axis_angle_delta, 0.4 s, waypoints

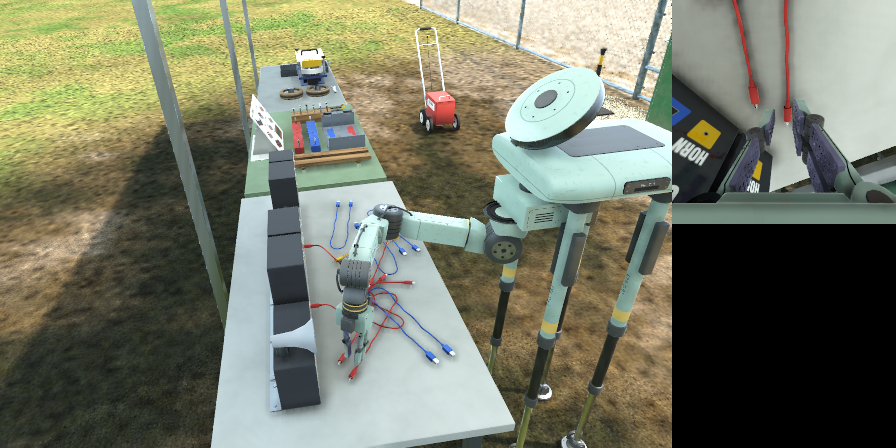R 737 260 881, 8 11 -99, -80 60 0, 23. Base. Camera 821 1087 1808, -7 -85 -53, -99 12 -7

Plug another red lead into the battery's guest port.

position: -0.1 0.6 -1.1; rotation: 0.66 -0.25 0.71 0.7
base: 0.0 0.0 0.0
